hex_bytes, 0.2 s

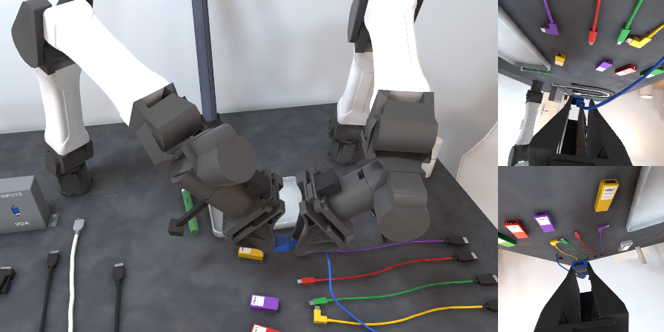R 29 512 433, 74 67 2, 0 -4 100, 21. L 82 507 428, -79 62 2, -1 2 -100, 28. Camera 615, 0 64 77, 100 0 0

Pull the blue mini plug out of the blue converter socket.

800800800800800800DB2803802807800800800A06
